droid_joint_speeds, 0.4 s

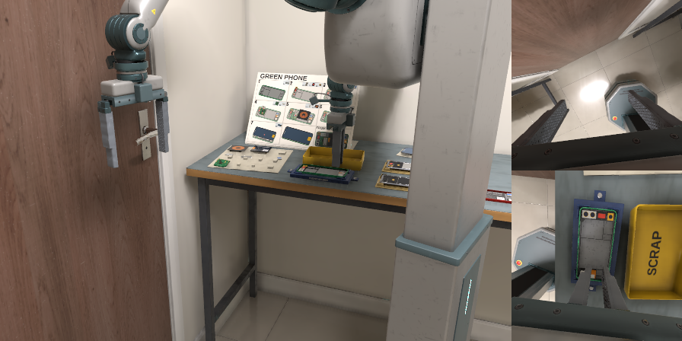R joints 68 66 -119 130 -134 62 -116, 333 -345 52, 0 0 -100, 25 -97 0, 21. L joints 114 -23 142 126 -84 -44 -95, 464 319 218, 0 0 -100, 0 -100 0, 128. Torso joints 908. Base. Camera -365 922 534, 60 -73 -34, -77 -63 0

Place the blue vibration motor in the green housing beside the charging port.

[0.11, -0.23, 0.29, -0.64, 0.59, -0.02, 0.66, 0.83, 0.00, 0.00, 0.00, 0.00, 0.01, 0.00, -0.01, 0.00, 0.001, 0.000, 0.000, 0.000]
